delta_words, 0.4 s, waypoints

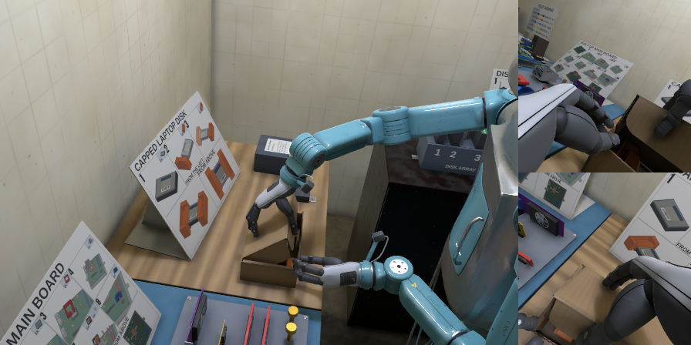R 97 818 869, 22 94 -25, -95 26 15, 83, tips 16 0 125, 21 95 125, 4 100 126. L 162 849 799, -74 27 61, 66 17 73, 9, tips 17 -37 125, 21 -62 126, 4 -59 127. Base. Camera 939, 4 59 80, 100 -7 0

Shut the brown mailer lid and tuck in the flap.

R right 7 down 16 tipaway 1 tipleft 10 close 18t500507500i500493501m500496500 L right 14 up 17 near 48 tipaway 0 open 40t498523499i500480499m500478498 B500500500
